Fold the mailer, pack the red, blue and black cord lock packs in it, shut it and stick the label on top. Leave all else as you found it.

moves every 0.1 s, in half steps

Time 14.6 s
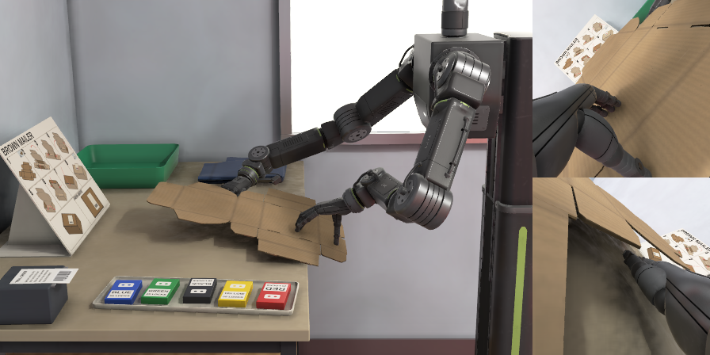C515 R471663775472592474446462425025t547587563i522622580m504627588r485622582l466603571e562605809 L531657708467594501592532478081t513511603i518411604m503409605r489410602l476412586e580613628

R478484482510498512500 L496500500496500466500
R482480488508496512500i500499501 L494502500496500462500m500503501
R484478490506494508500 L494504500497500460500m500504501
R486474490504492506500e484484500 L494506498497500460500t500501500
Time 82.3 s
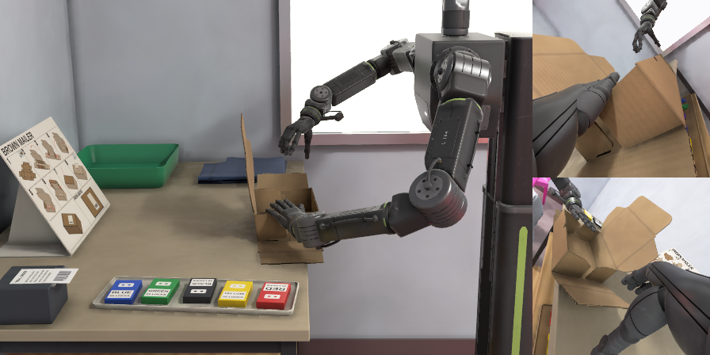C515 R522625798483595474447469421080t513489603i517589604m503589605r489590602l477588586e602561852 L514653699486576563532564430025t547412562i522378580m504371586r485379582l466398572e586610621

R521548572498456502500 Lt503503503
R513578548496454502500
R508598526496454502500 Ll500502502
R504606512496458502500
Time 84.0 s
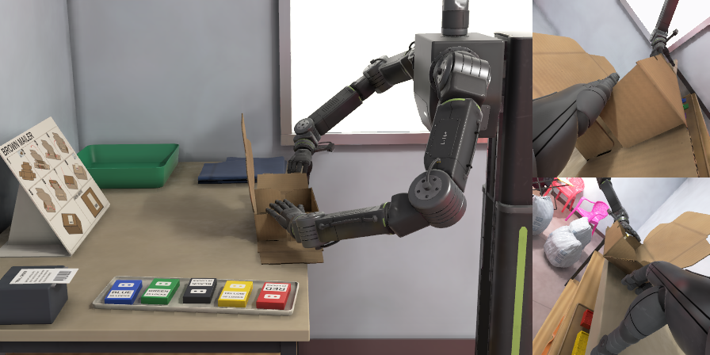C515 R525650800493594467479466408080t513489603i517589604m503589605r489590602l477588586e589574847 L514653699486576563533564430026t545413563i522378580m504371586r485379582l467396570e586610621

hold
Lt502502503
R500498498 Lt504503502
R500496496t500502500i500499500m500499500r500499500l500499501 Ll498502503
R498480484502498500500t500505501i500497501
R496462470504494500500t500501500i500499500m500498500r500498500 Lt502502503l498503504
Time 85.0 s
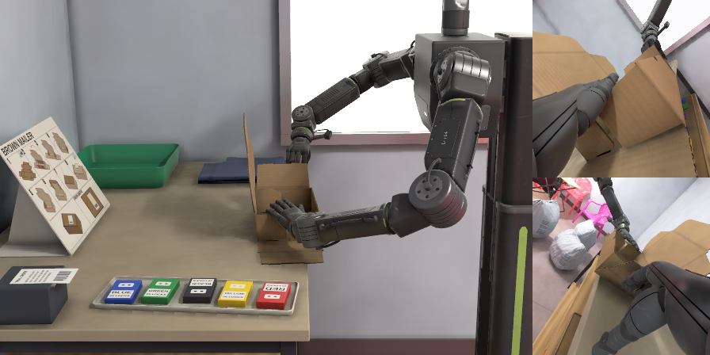C515 R524639791495595470484470406079t513493604i518584606m503585605r489586602l477584588e589570848 L514653699486576563532564430025t546412562i522378580m504371586r485379582l466398573e586610621

R493442448506490498500t500504501i500501500m500499500l500498501 Ll498501501
R493448444506490498500t500514502i500496501m500497500r500496500l500498501
R493454438508490498500t501529501i499487502m500493500
R495460434508490500500t501536498i499482502m500491500r500497500e462488488 Lt505503503
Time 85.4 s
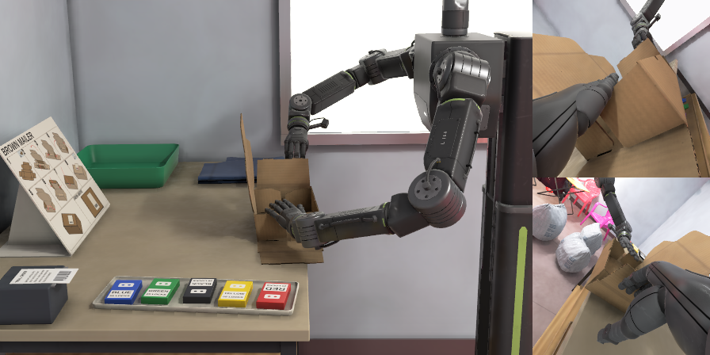C515 R523630781498597475489475404051t513513607i517576608m503579605r489582602l477581589e585568847 L514653699486576563532564430025t545413562i522378580m504371586r485379582l466396570e586610621

R495468430508490500500t502537492i499480501m500489500r500498500l500499500 Ll499503503
R495476428506490500500t502526490i500485498m500492499 Lt504503503
R495484426506492500500t501506497i500495499m500497500 L506512504502500496500t503504502l499503503
R497490424504494500500t499478505i501510499m500504500r500499500 L508508504504500490500
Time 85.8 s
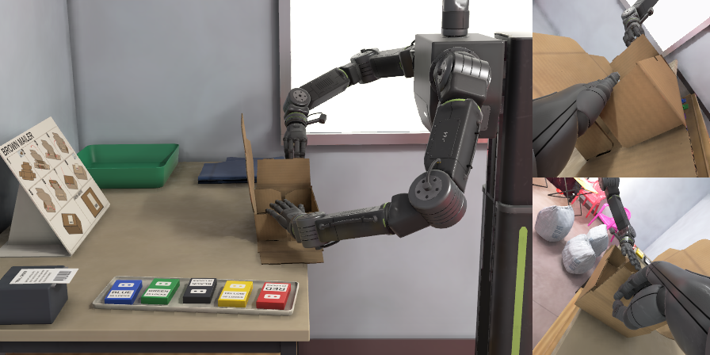C515 R522626769499598479495479402012t515541600i517560607m503571605r489579602l478578591e578567844 L514653699487576564533564431026t546413563i522378580m504371586r485379582l466397571e586610621

R499500424498496500500t498460506i501519499m500508500l499502499 L510504506506500486500
R503512426492498500500t498464503i501516498 L512502506506500484500t505503502l499503503
R505530432482500500500m500507500 L510502504t503502502l499503504
R505548440474500502500t499496499i500498499m500499500r500494500l499498501 L508504502502500492500t502501501
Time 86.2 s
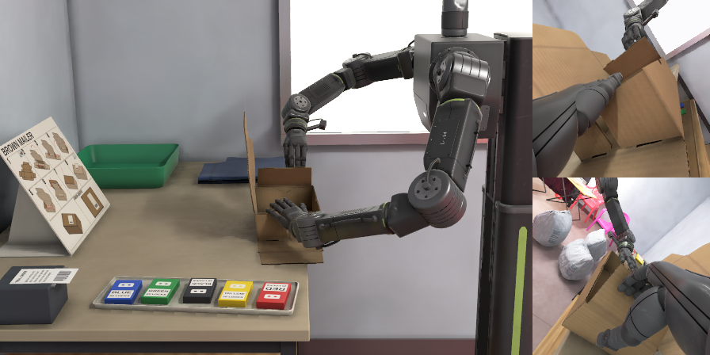C515 R522629757499596473496473404061t513502605i518575605m504577605r489579602l478577591e572570840 L516652700492575566538563433028t549416564i522378580m504371586r485379582l466396571e586610621

R503564450468500502500t500499500i500503500m500501501r500498500l499501500e492564476
R501572460470500502500m500501500r500499500 Lt500500501l499502503
R498566472484496500500t500499500m500502500r500501500 Lt498499500l499503503
R498552480500492500500t500501500i500499500m499500500r500499500l500499500 Lt497499500
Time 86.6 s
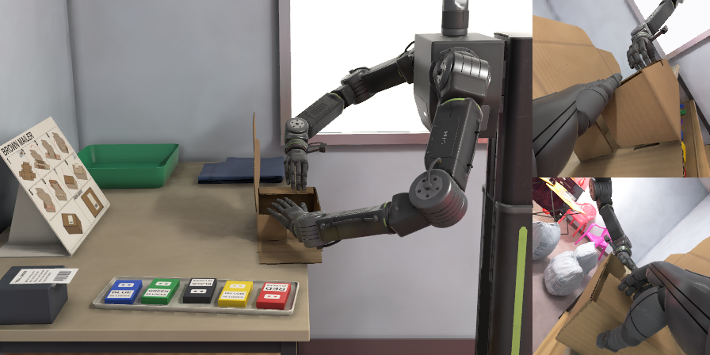C515 R522639750500591459497459409062t513503605i518577606m503577605r489577602l477578591e571581836 L516652700492575566538563433028t548415564i522378580m504371586r485379582l468397572e586609621

R498538488514492498500t500505500i500497500m500497500l500499500 Lt497499500l498503503
R498532492522494498500t500513500i500493500m500495500r500497500l500498501 Lt496498500
R498528498524496498500t500509500i500496500m500497500r500495500l500496501 Lt496498500l496502501
R498526500524496498500i500496500m500496500r500494500l500494501 Lt494498500
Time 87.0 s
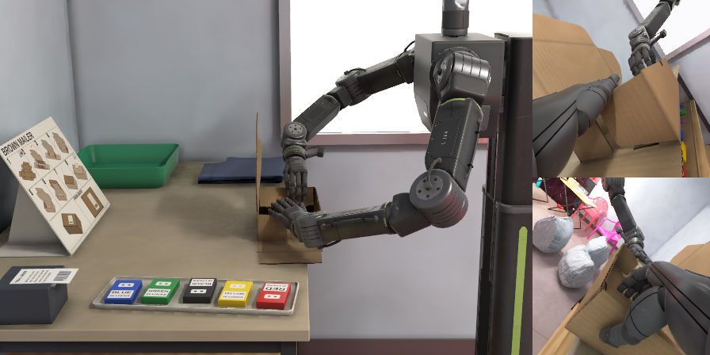C515 R522645749502595470501470405051t513509605i518572605m503573605r489573602l477574592e566581833 L516652700492575566538564433026t545413564i522378580m504371586r485379582l468398573e586610621

R498526500522496498500t500505500i500496500m500496500r500493500l500493500 Lt497499499
R498524500518496498500t500505500i500495500m500495500r500494500l500495500 Lt498499499l496502501
R498522504514498498500t500506499i500495500r500495500l500496500 Lt498499499l496502500
R500522506510498498500t500506499i500496500m500497500r500499500l500497500 Ll496502500
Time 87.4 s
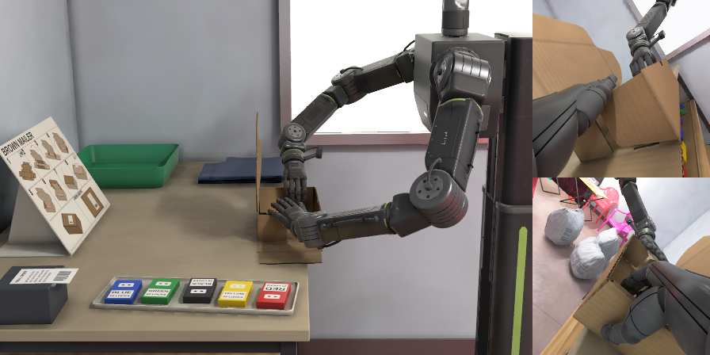C515 R522649750504598479502479402042t513513604i518568605m503569605r489566602l477567592e563580830 L516652700492575566537564433024t542412563i522378580m504371586r485379582l468398573e586610621

R500520506508498498500t500506499i500496500m500497500l500497500 Ll496502500
R500516506508498498500t500506500i500495500m500496500r500499500l500496500e490494494 Ll496502499
R500512508508498498500t500507500i500494500m500495500e490494494
R500510510t500508499i500493499m500495500l500497500e492492496 Ll497501499
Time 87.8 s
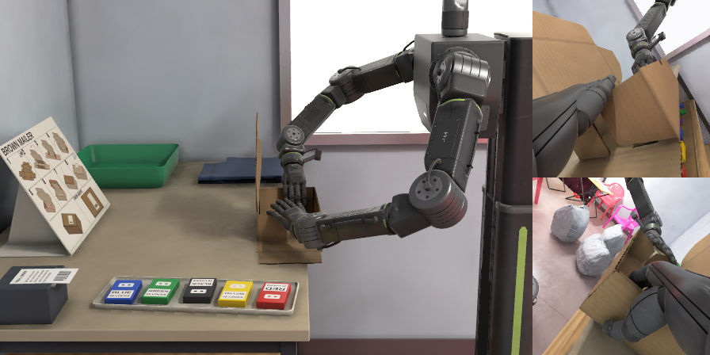C515 R522651751505598483503483401033t513518604i518564605m503564605r489565602l477563592e561579829 L516653700492575566538563433024t541411562i522378580m504371586r485379582l465399572e586610621

R500506510506498498500t500509499i499492499m500495500r500499500l500497500e496494498 L500502502l498499498
R500504510506498498500t500510498i499492499m500494500r500499500l500496500 Ll499498496
R500502510506498498500t500509498i499492499m500495499r500498500l500496500 Ll499500500
R500500512506498500500t501510498i500490499m500494499l500496500 Ll501500501
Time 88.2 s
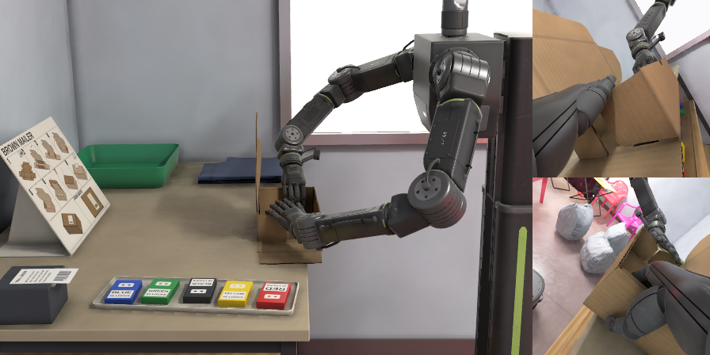C515 R521652753506599487504486401024t513524603i517560605m503561605r490564602l477559592e561578829 L516653700493575566539563433024t541411562i522378580m504371586r485379582l463397570e586610621

R502500512506498500500t501510497i500489498m500493498r500498500 Ll502498499
R502498514506498498500t501512497r500498500l500498500 Ll502500502
Rt501514496i500488497m500493498r500498500l500498500 Ll502501502
Rt501515495r500498500 Ll502502503
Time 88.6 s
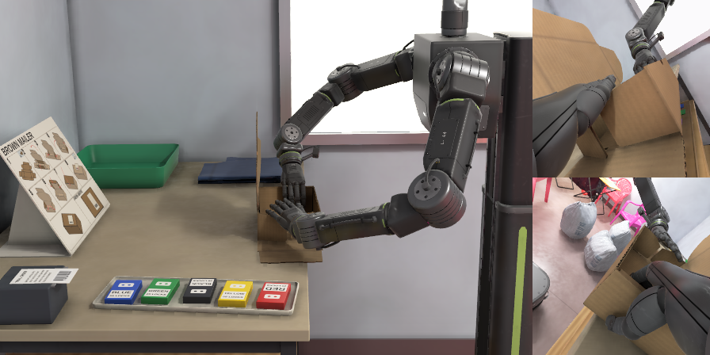C515 R521652755507599489505489401022t513524604i518558605m503559605r490562602l477556592e561577829 L516653700493575566539563433024t541411562i522378580m504371586r485379582l466396570e586610621

Rt501517495i500487497m501493499r500498500l500498500 Ll501501502
Rt502518494m501492498r500497500 Lt501500500l501501502
Rt502520493i499487496 Ll500502502
Rt502521493i499486496r500497500l500498499 Lt501500500l500502503
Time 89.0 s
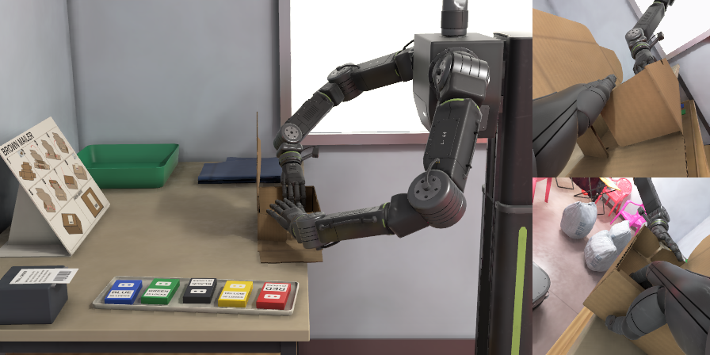C515 R521652755507599490505489401021t513524604i518558605m504558605r490559602l477555592e561577829 L516653700493575566539563433024t542411562i522378580m504371586r485379582l468396571e586610621

Rt502522492m500492497r500497499 Ll499502503
hold
Rt502525490i499483495m500490497r500497499l500499500 Ll499502502
R502494502498502500500t502526490r500498500 Lt501500500l499503503
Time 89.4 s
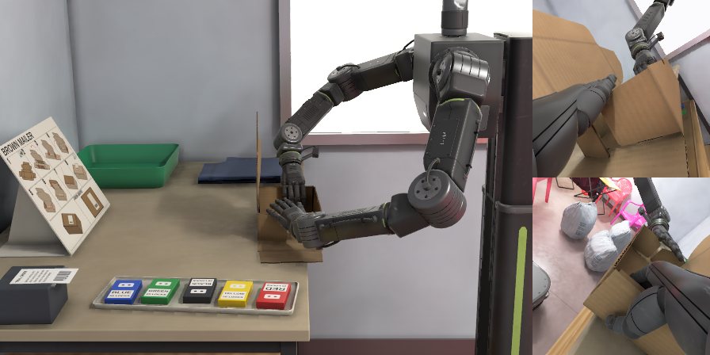C515 R521652755507599490505489401021t513524604i517557605m503558605r489558601l477555592e561577829 L516652700493575566538563433024t542411562i522378580m504371586r485379582l467395570e586610621

R502490502496502500500t503527489i499482495m501489497 Ll499503504
R500486502t503528488i500482494r500497500 Lt501501500l499503503
R500486502496500500500t503529487l500498500 Lt502501500l499503503
R502490500496500500500t504530486i500481493m500488496r500496499 Ll498502502
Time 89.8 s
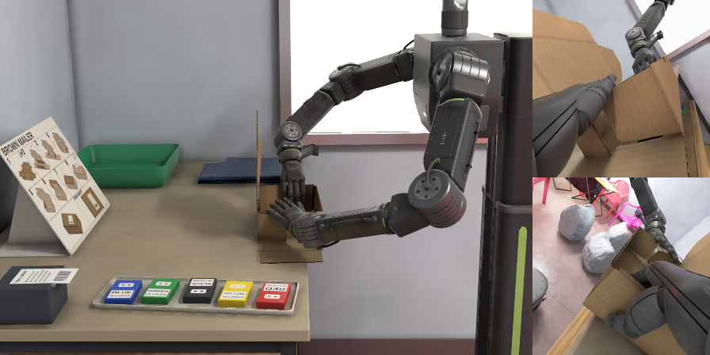C515 R521650755507599487504487401015t513527603i518555605m504555605r489556602l477554592e561577830 L516652700493575566539563433024t542411562i522378580m504371586r485379582l467397572e586610621

Lt501501501l498502501
R502498498t503530486i499481493m500489496r500496499l500498500
Rt503531485
Ri498484494m500492498l500498500
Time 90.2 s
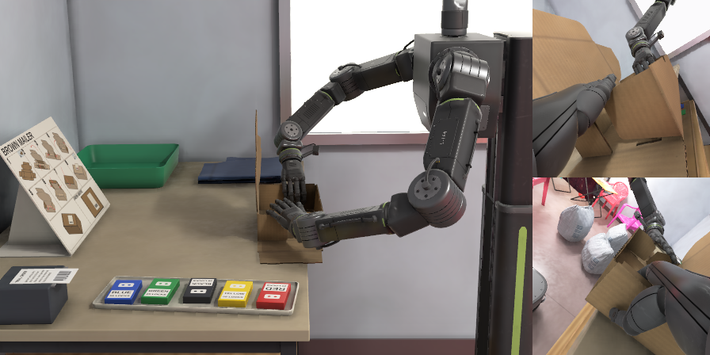C515 R522649755507599486504486401003t514533602i519549604m504549604r489551601l477552592e562577831 L516652700493575566539563433024t542411562i522378580m504371586r485379582l466398572e586610621

Rt503527485i498483493m500492497r501498500l500498500 Lt501501501
Rt503529484i498481492m500490496 Lt500501502
Rt504531482i497481491m500489495r500498500l500498499 Ll500500501
R502502498t502528485i494483492m500491496 L502504502498502504500
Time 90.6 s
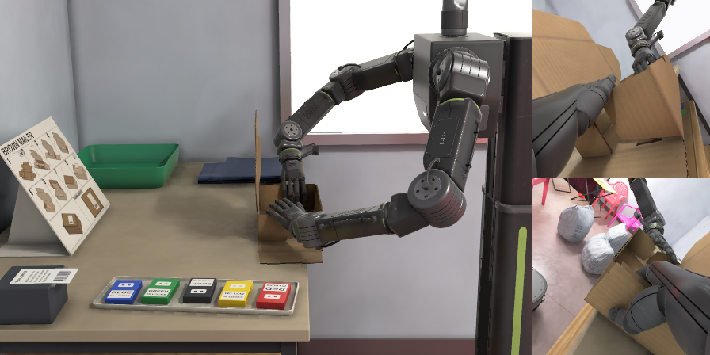C515 R522649755507599486504486401003t514533603i521549605m503548604r490550601l477550591e562577831 L516652700493575566539563433024t541411562i522378580m504371586r485379582l466397572e586609621

R504506498500500496500t501522490i496486494m501493497l501499500 L502502504496504510500t500501501
R504510498502500494500t500517493i496489495m501494497l501500500 L500502504496506510500
R504512496502502492500t500514495i498491497m501495498l501501500 L502502502498504508500l500501501
R504514496502502492500t500512496i500492497r500501501l499500500
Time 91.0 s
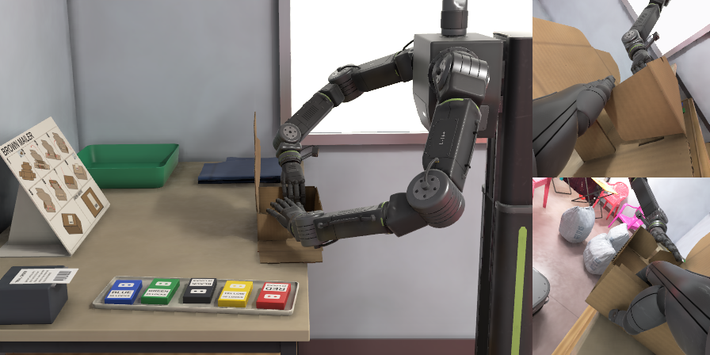C515 R522651755511599487504487401004t513531603i517549605m503548604r490549601l478551591e561578830 L515652700491575565534564431024t539411562i522378580m504371586r485379582l466398573e585610621

R506514498502502492500t500510497i500493498m501496499l499501500
R506518498502500492500t500510497i499494498 Lt501501501l500500499
R506526498t500509497i499495498r500499500 Lt501500501l501499499
R504532498t501508498m500496498
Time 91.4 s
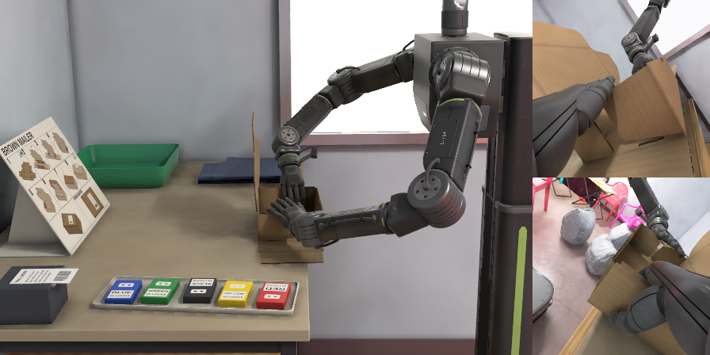C515 R522653755514598488503487401005t512531604i517548604m504548605r489550602l477551591e560579828 L516652700491575565534564431023t539411563i522378580m504371586r485379582l467397572e585610621

R504536500t502511496m500498499 Ll500499499
R504538500t502511497i500496499 Lt501501501
hold
Rt501511497
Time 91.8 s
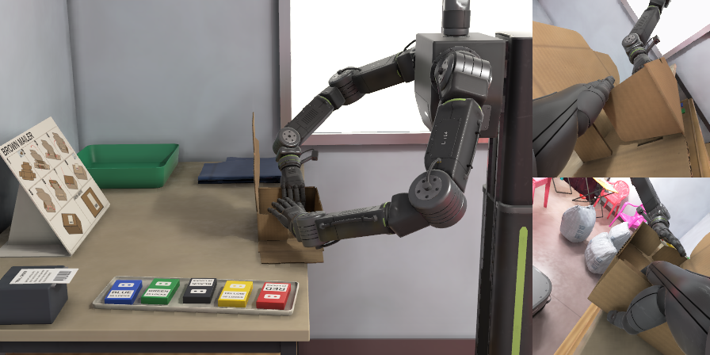C515 R522654755511599488504488401005t514530604i517547604m504548604r490549602l476551591e560580828 L516652700491575565534564431023t538411563i522378580m504371586r485379582l466397571e585610622

Lt506502500
Rt500511496 Lt507502500
hold
R506526502t500507498i500498499m500499500 L500504502498500500500t505502500
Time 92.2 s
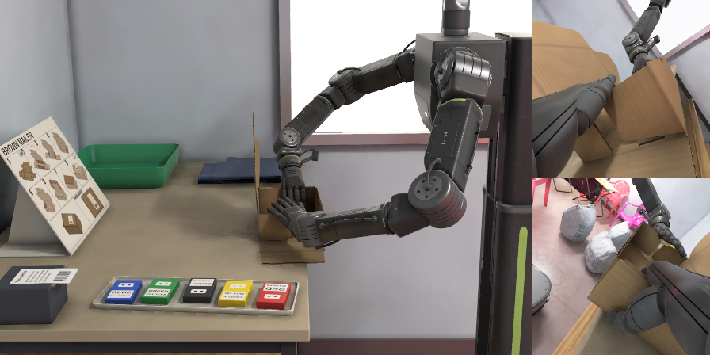C515 R522654755510599488504488401005t514530604i517547604m504548604r490549602l475551591e560580828 L516652700491575565534564431024t542411562i522378580m504371586r485379582l466397571e585610622

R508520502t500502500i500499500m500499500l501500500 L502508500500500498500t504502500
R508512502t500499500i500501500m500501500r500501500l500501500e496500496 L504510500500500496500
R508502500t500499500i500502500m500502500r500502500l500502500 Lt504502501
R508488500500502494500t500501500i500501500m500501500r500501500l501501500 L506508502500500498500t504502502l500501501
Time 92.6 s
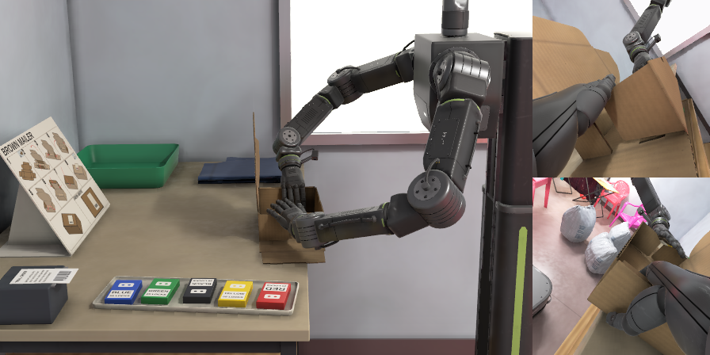C515 R522653754512599488503488401009t513527604i517549604m504549604r489551602l474552591e560579828 L516653700492575565536563431024t541411561i522378580m504371586r485379582l467396570e585610621

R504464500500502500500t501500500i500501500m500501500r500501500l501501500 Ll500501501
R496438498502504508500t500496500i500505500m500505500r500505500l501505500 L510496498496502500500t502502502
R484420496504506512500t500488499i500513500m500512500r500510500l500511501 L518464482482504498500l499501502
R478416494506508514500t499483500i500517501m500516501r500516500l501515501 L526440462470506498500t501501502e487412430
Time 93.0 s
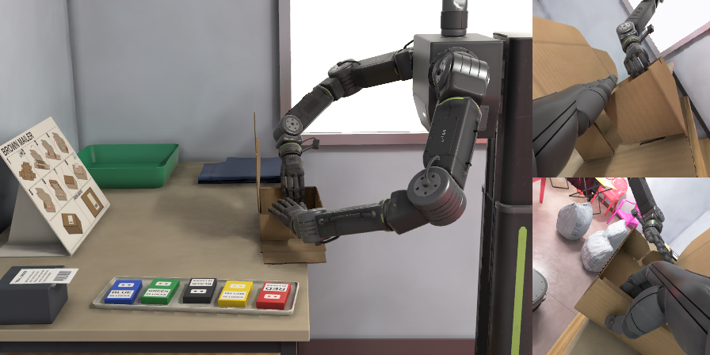C515 R521644754507599490501489401024t514521604i517557605m504557604r489558602l475560592e561574831 L517650698494579561536559427025t543412563i522378580m504371586r485379582l467397571e585608619

R474416492506508514500t499482500i500519501m500518501r500518500l499517500 L535442430468506500500t502500500e501400420
R474424480506508512500t499500500i500501500m500501500r500501500l501501500e484448498 L541464409472506502500t503500499e523410428
R481446452506506508500t499500500i500501500m500502500r500501500l501501499 L545482395478508504500t503500499l500500499e539424440
R487474424506502504500t500496500i500504500m500505500r500504500l502505500 L547490391480508504500
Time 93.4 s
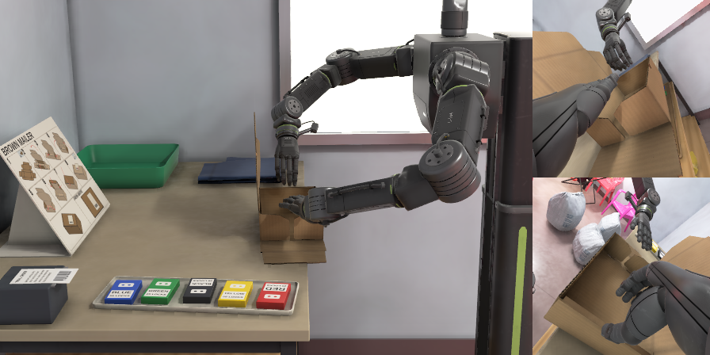C515 R516632749500600493498493400040t512513604i517566605m504565605r489566602l476567592e559566831 L524644683495588547532546417025t546412563i522378580m504371586r485379582l466397572e588592606

R491508412506500500500t500487500i500513500m500513500r500513500l501513498 L547492389480508504500
R493536416506500500500t500483500i500516500m500517500r500517500l501514496 L545492389480508504500
R495560430506500500500t500483499i500514500m500518500r500516500l500512495 L545492389478508504500t501500500
R497578444t500488498i500509499r500510500l500509495 L547490391478508504500
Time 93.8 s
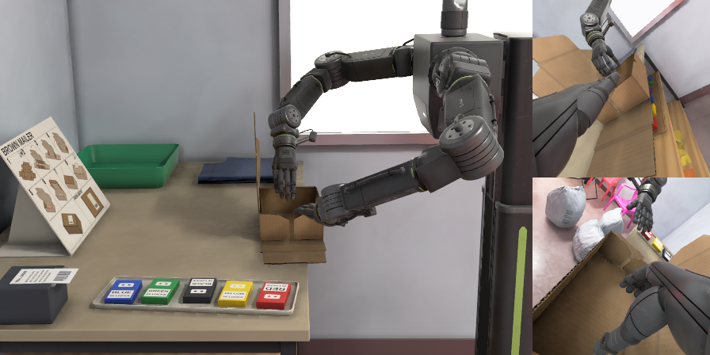C515 R514638736501600497498497400079t512493604i517585605m504586606r489586602l477584588e550567820 L531643663494593537528537411026t547413562i522378580m504371586r485379582l466397571e596578598

R496592464504498502500i500506499r500506500e477550446 L549490391478506504500
R496594480r500503500e487554456 L543490403480506504500t498499500
R498576494e494544470 L529494434t497499500
R500554500500498502500
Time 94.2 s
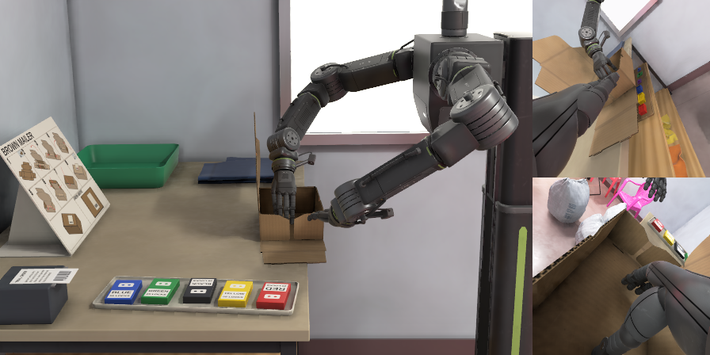C515 R513653732501600499499499400080t512490603i517589604m504589605r489590602l477585587e546575812 L538642648493596527524528407025t546412562i522378580m504371586r485379582l466397571e600564595

R500538502 Lt499500500
R502528502 Lt502501500
R504524502502500500500
Rm499500501
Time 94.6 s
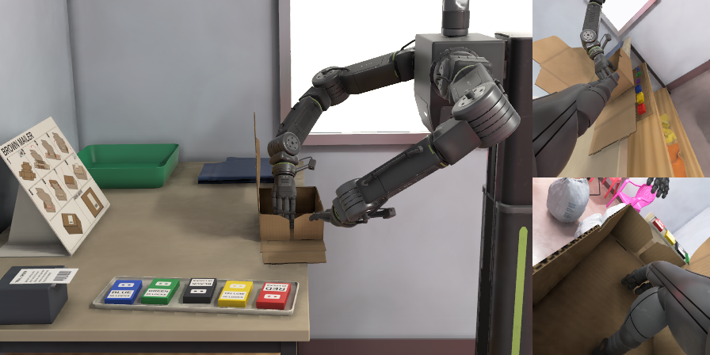C515 R513654731499600497499497400080t512489603i517589604m504589604r489590602l477586587e547578811 L538642648493596527524528407026t547413562i522378580m504371586r485379582l466397571e600563595

hold
R502522504t501501501m499501502
Rt502502501
hold
Rm498502502 Lt506503501i500501500
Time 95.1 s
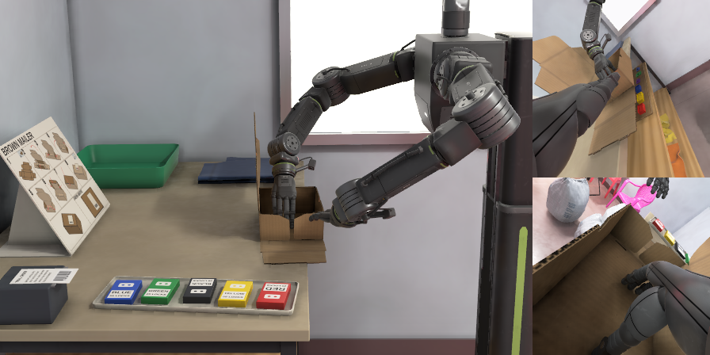C515 R513654731499600497499497400080t512489603i517589604m504589604r489590602l477586587e547578811 L538642648493596527524528407026t547413562i522378580m504371586r485379582l466397571e600563595

Lt522523510i498504503m500503502r500500501
Rm498502503 Lt522552525i497508507m500509505r502503503l502500500
Rt502502500 Lt500578532i496509507m500513504r503507504l505498499
Lt461589523i497507506m500512502r503507503l507499500
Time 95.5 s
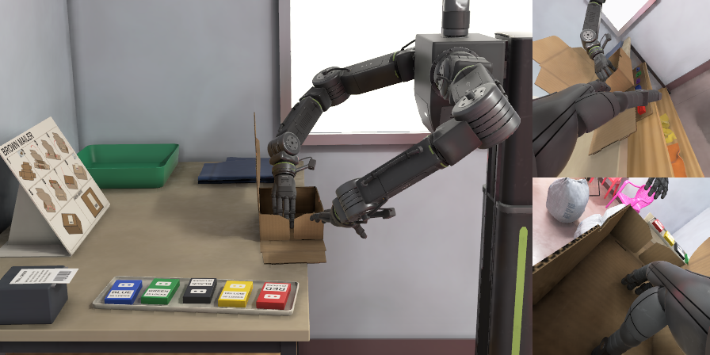C515 R513654732499600496499496400080t512489603i517589604m504589605r489590602l477586587e547578811 L538642648493596527524528407076t565473592i519387588m504383591r488384586l470395570e600563595

Lt444571505r502504501l506500500
Rt503503501m497502502 Lt459543492m500504499r501504501l503499499
Rt503504501 Lt479519490m500502500r501503501
Rt503505501m497502501 Lt492507494
